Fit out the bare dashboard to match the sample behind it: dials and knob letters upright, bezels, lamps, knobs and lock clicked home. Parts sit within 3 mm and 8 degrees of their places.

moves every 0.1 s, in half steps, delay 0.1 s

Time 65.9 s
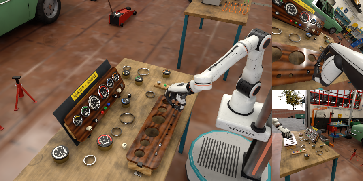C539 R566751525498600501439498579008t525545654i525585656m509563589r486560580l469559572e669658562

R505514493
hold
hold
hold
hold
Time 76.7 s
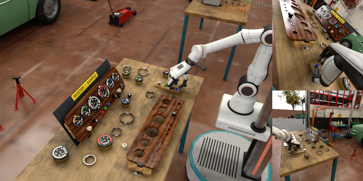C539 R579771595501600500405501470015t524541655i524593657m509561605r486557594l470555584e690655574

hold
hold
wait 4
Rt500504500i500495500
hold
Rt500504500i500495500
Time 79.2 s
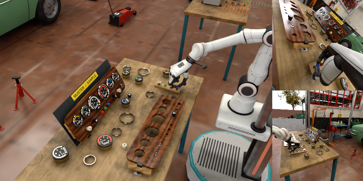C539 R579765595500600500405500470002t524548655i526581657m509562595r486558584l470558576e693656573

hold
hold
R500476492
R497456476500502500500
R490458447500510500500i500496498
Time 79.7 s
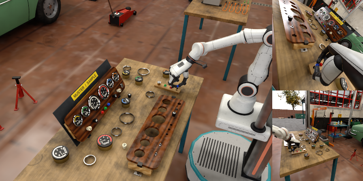C539 R578762594500600500404500471002t524548655i526581657m509562594r486559583l470558576e696656572

R482470422500518500500
R482478414500518500500t501504498m500501499r500501499l500500499
R482482414500516502500t501505498i501495498m500501498r500501498l500501498
R482484414500516502500t501506497i501494497m500501497r500501497
R483484416498516502500m500501497l500501498
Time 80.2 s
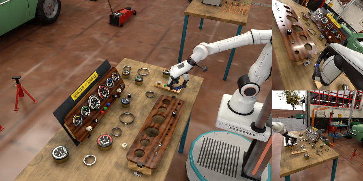C539 R574755572500600501401501485003t524548655i526581657m509563592r486560582l469558574e703657575

R483484416498516500500i501493497r500501498
R482486414498518500500
R482486412498518502500m500500499
R481486408498518502500
R478484404496520501500
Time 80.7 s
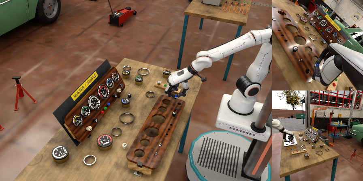C539 R569751548500600501400500502003t524548655i526581657m510564589r486561580l469559573e696656579

R478488403498520500500
R480490402498518500500
R480494404498516500500
R480496404498516500500
R480506404498518500500
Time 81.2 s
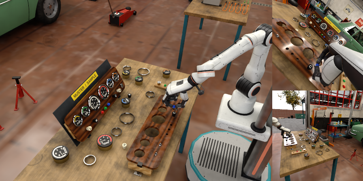C539 R563748520500600500402500520003t524548655i526581657m510564589r486561580l469559573e679656570

R482516414498518500500
R489530445
R497536478
R501524496
hold
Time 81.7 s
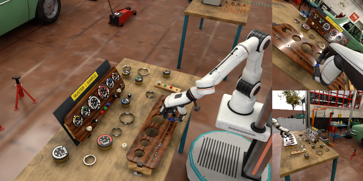C539 R560755504500600500405500530003t524548655i526581657m510564589r486561580l469559573e669658561

hold
Rt500505498i501495497l501500499
R501498504500502500500t500503499i501497498m500500501l501500500
Rm500499503r500499502l501499502
Rm500499504r500499503l501499503
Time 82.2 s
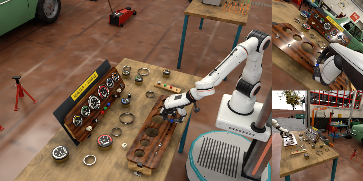C539 R560756504500600500405500530003t524548655i526581657m510564590r486561580l469559572e669658561

hold
hold
R503508497
R503516495
R503518497
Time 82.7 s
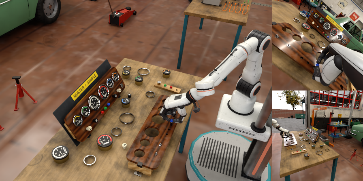C539 R560757504500600500405500530003t524548655i526581657m510563593r486560583l469558575e668659561

R502514502m500500501r500499501l501500501
R502510502
R502506502t501504499
Rt501503499r499501499l500500499
hold
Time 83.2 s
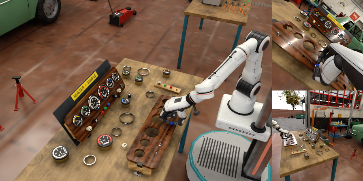C539 R560760503500600500405500530003t524548655i526581657m510563594r486559584l470558576e668659560

Rl501500500
Rr500500501l501500501
R500500502t500504498i500496498
R500508502t501506497i501494497m500500499r500500499l500500499
R502518502m500501497r500501497l500501498
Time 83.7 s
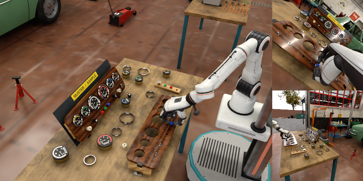C539 R560761503500600500405500530003t524548655i526581657m510563594r486560584l469558576e668659560

R502522502t501507497i501493497r500501496l500501497
R502524502t501508498m500501497
R502524502502500500500t501509498i501491497
Rt502511497i502490496
Rt502512496i502489496
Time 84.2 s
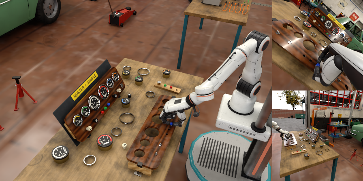C539 R560762503499600499405499530004t524547654i526581656m510564590r486561580l469559573e667659559

Rt502514495i502488495m500500499
Rt502515495i502486494
Rl500501499
Ri502487495r499501499
R502512502t502514495
R502504502
R500498502
R500492502
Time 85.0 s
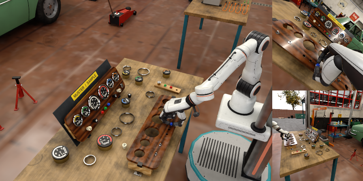C539 R560762503499600500405500530004t523547655i526581656m510564589r485561579l468560572e667659560

hold
Rt502509496i502492496
Rt502511496i502491495
Rt502512495i502490494
R500494500t502513494i502489493
hold
Rt502510496i502491495
Rt500503499i500497499
R500492500t500499500i500501500
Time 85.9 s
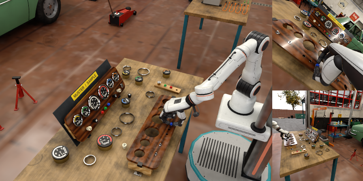C539 R560761504500600500405500530003t524547655i526580657m510564589r485561579l468560572e667659560

Rt500498500i500502500
R502492502t500498500i500503500
R503478503t500497500i499503500
R502458510t500494499i498509499m500498507r501497504l501497504
R506454544500494500500i499510499m500497510r501496506l502495505
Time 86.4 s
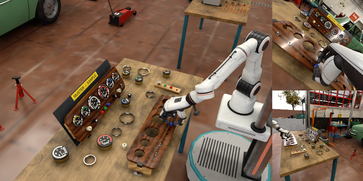C539 R560757504500600500405500530008t524544655i525584657m510564589r485561579l468560572e669658561

R510464580500486500500t500497500m499498512r500497510l501498505
R513482600500482498500i500503500m499500509r500499507l501499504
R513494608500482498500m499501506r500499505
R513502608500484500500r500500503l500501505
R515506609500484500500t501501499m500500502r500500503l500501504
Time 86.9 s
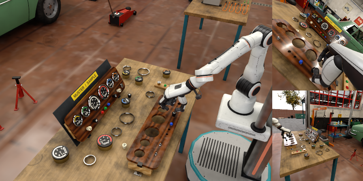C539 R562751527500600500401500517016t524540655i525593656m509562604r486557590l470556579e684655574

R514508607500482500500r500500503l500500502
R512510608500480500500r500500502l501499502
R513510600502482500500
R512512596502484500500
R511510582502486502500l500500501
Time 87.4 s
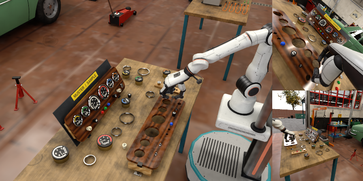C539 R565754555500600499400500499015t524541654i525593656m509561605r486557594l470556584e694656577

R509508568502488502500
R507506556502490500500
R506508554500492498500
R508510564500490500500
R512512579502486500500
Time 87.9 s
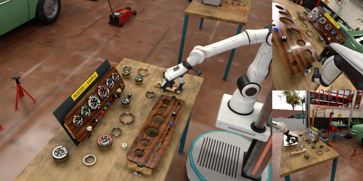C539 R567757573500600499401500488015t524541654i525593656m509561605r486557594l469556584e695656575

R512512590502484500500
R511512600500484500500
R511512594500484498500
R509512576502486498500
R507508550502490500500
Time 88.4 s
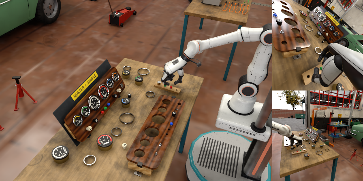C539 R569760598500600499404499473015t524541654i525593656m509561605r486557594l469556584e686655576

R503502522
hold
R502500500
hold
hold
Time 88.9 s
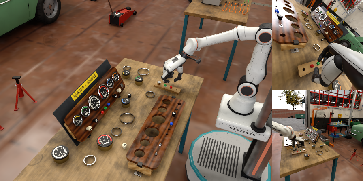C539 R570761602500600500404500470015t524541654i525593656m509561605r486557594l469556584e685655577

hold
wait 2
R500520492
R500542484
R501548487
R501540496
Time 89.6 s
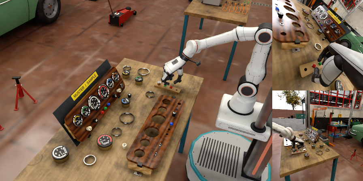C539 R569767600500600500404500470015t524541654i525593656m509561605r486557594l469556584e682656578

R502522500
R502506500
hold
hold
hold
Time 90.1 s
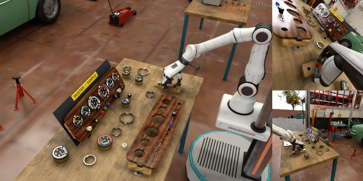C539 R569771600500600500404500470015t524541654i525593656m509561605r486557594l469556584e681656578

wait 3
Rt500504500i500495500
hold
Ri500495500
Rt500502500i501495500
Rt500502500i501495500
Rt500502500i501495500
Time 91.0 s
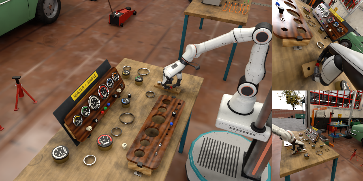C539 R569771600500600500404500470007t525545654i525587657m509561605r486557594l469556584e681656578

Rt500503500i500495500
Rt500503500i500495500
Rt500504500i500499499
Rt500500499i500498499
Rt500502499i500496498m500500498r500500498l501500498
